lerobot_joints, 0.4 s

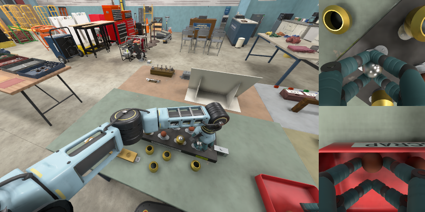R joints 108 134 -118 121 -108 84 86, 206 -525 875, -1 0 -100, 8 100 0, 25, tips 18 -20 130, 19 21 131, -19 6 126, -19 -6 126. L joints 75 -15 -85 64 -107 91 114, 413 -154 915, 0 0 -100, 80 60 0, 0, tips 20 3 129, 19 -8 130, -19 -8 129, -19 10 130. Torso joints 715. Base. Camera 134 9 1420, 72 10 -69, 14 -99 0
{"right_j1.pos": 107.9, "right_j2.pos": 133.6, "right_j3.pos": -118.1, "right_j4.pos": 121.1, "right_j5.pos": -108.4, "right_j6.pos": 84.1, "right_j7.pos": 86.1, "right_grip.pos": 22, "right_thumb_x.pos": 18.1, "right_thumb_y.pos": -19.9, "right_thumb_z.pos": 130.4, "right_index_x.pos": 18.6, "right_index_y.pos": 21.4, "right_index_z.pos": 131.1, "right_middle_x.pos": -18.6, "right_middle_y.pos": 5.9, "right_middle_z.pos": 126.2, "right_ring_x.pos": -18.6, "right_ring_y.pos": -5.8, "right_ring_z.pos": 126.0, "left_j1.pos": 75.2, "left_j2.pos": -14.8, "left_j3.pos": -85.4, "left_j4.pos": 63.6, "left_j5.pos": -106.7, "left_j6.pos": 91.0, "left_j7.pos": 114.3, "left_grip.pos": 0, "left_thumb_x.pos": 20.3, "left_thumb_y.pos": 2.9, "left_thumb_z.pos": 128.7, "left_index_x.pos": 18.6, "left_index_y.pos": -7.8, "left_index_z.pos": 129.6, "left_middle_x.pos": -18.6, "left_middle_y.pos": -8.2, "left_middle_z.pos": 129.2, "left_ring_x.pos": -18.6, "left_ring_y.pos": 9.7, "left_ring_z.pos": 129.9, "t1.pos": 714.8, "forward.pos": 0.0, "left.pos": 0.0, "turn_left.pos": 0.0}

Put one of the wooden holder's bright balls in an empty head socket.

{"right_j1.pos": 107.7, "right_j2.pos": 133.8, "right_j3.pos": -117.1, "right_j4.pos": 121.6, "right_j5.pos": -108.0, "right_j6.pos": 84.9, "right_j7.pos": 86.1, "right_grip.pos": 33, "right_thumb_x.pos": 18.1, "right_thumb_y.pos": -28.0, "right_thumb_z.pos": 130.6, "right_index_x.pos": 18.6, "right_index_y.pos": 29.0, "right_index_z.pos": 131.3, "right_middle_x.pos": -18.6, "right_middle_y.pos": 16.3, "right_middle_z.pos": 127.5, "right_ring_x.pos": -18.6, "right_ring_y.pos": -15.9, "right_ring_z.pos": 127.3, "left_j1.pos": 75.1, "left_j2.pos": -14.8, "left_j3.pos": -85.4, "left_j4.pos": 63.6, "left_j5.pos": -106.8, "left_j6.pos": 90.9, "left_j7.pos": 114.3, "left_grip.pos": 29, "left_thumb_x.pos": 19.5, "left_thumb_y.pos": 25.6, "left_thumb_z.pos": 131.4, "left_index_x.pos": 18.6, "left_index_y.pos": -25.8, "left_index_z.pos": 131.1, "left_middle_x.pos": -18.6, "left_middle_y.pos": -25.6, "left_middle_z.pos": 131.2, "left_ring_x.pos": -18.6, "left_ring_y.pos": 25.3, "left_ring_z.pos": 130.9, "t1.pos": 714.7, "forward.pos": -0.2, "left.pos": 0.1, "turn_left.pos": 0.0}
